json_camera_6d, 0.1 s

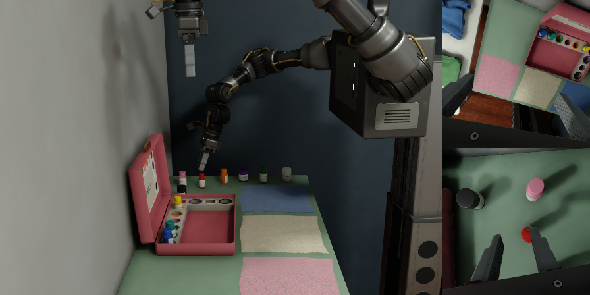R -78 68 1892, -32 92 22, -15 -28 95, 36. L -74 -191 1185, 2 95 30, -6 -29 95, 110. Camera 723, -2 -95 -30
{"right": {"position": [-0.078, 0.068, 1.892], "rotation": [-0.937, -0.266, -0.228, -0.150, -0.282, 0.947], "gripper": 0.036}, "left": {"position": [-0.074, -0.191, 1.185], "rotation": [-0.998, 0.039, -0.046, -0.055, -0.294, 0.954], "gripper": 0.110}}

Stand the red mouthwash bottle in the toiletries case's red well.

{"right": {"position": [-0.076, 0.078, 1.911], "rotation": [-0.939, -0.267, -0.218, -0.140, -0.283, 0.949], "gripper": 0.036}, "left": {"position": [-0.074, -0.191, 1.184], "rotation": [-0.998, 0.039, -0.046, -0.056, -0.294, 0.954], "gripper": 0.110}}
